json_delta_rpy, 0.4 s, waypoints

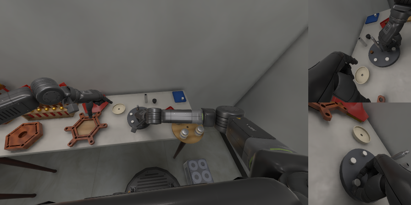R 414 39 34, 0 0 -100, 82 57 0, 9, tips 15 31 124, 15 64 125, 7 45 63, -10 42 56, -22 42 51. L 422 225 203, 0 0 -100, -69 72 0, 72, tips 15 12 123, 15 -106 124, 6 -44 75, -10 -40 66, -22 -39 60. Base. Head -6 50. Camera 73 -6 653, 63 -7 -78, -10 -99 0

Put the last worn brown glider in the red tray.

{"right": {"position": {"x": 0.1, "y": 0.0, "z": 0.0}, "grip": 0.18, "thumb": {"thumb_x": 0.1, "thumb_y": -6.3, "thumb_z": 0.0}, "index": {"index_x": 0.0, "index_y": 5.3, "index_z": 0.1}, "middle": {"middle_x": -1.0, "middle_y": -0.9, "middle_z": 7.9}, "ring": {"ring_x": 0.1, "ring_y": -1.3, "ring_z": 4.9}, "little": {"little_x": 0.9, "little_y": -2.3, "little_z": 5.2}}, "left": {"position": {"x": 0.2, "y": -0.1, "z": -0.1}, "thumb": {"thumb_x": -0.2, "thumb_y": -0.5, "thumb_z": 0.4}, "index": {"index_x": 0.2, "index_y": 0.8, "index_z": 0.2}, "middle": {"middle_x": 0.0, "middle_y": 0.0, "middle_z": 0.1}, "ring": {"ring_x": 0.0, "ring_y": -0.1, "ring_z": 0.0}, "little": {"little_x": 0.2, "little_y": 0.1, "little_z": 0.0}}, "head": {"pan": 0.1, "tilt": -0.1}}
